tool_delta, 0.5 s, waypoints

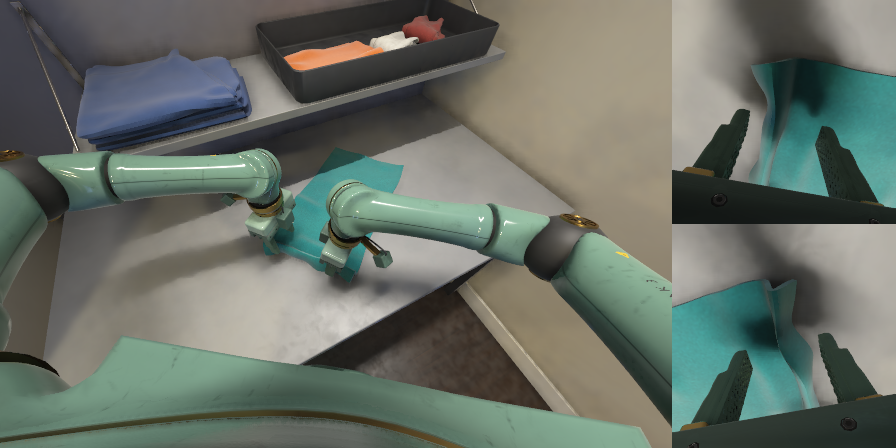R 1 510 245, -13 99 5, -42 -1 -91, 58. L -131 511 302, 6 100 -4, 42 2 91, 58. Base. Head 9 56. Camera 564, 0 83 56, 100 0 0

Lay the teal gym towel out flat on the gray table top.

R503512518501500500497 L502488519499500500497 B500500500 E500500
